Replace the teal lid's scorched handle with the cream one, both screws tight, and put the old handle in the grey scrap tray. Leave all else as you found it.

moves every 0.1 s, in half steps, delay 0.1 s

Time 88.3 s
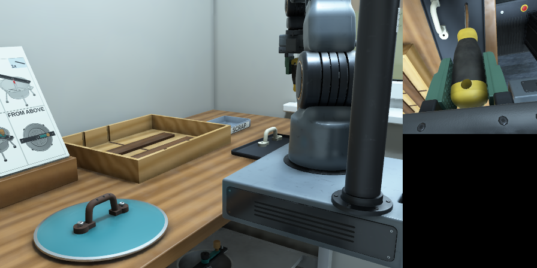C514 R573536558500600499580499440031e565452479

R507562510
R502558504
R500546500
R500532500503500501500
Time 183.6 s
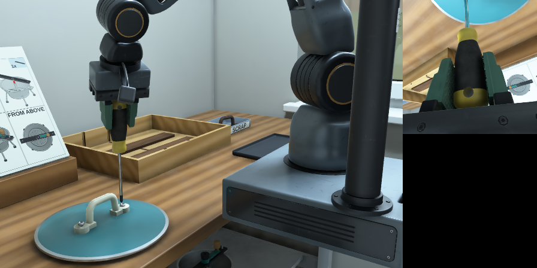C514 R463543437485596524416500445031e540449443

R499498498502402499500
R500500500502412499500
R500500500500428500500
R500502500500452500500
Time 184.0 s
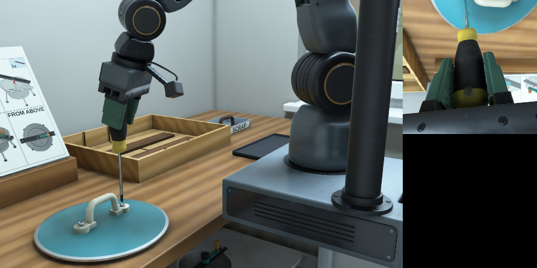C514 R463543437472596506481500402031e546447446

R500506500502478499500
R500510500
R500510500
R500508500500510500500
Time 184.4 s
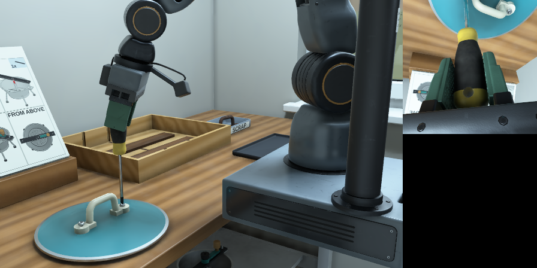C514 R463544437471596502496501400031e545447446

R500504500498530501500
R500504500498554501500
R500506500498576501500
R500506500498592501500
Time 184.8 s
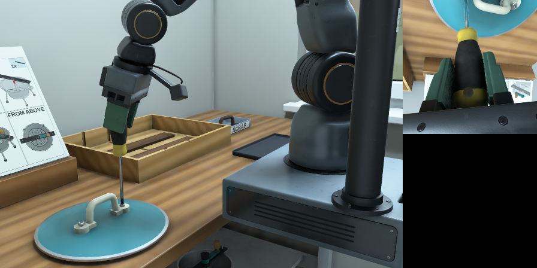C514 R463544437473596510467501406031e544448445

R501506502496600500500
R501508502496606502500
R501508502496606502500
R500508500498604501500
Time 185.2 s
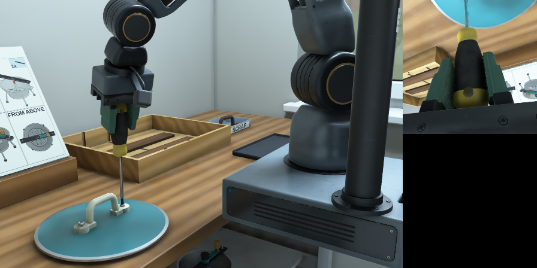C514 R463544437485596525416501446031e539449442

R501508502498606501500
R501510502496606502500
R501510502496608502500
R503510501498606501500
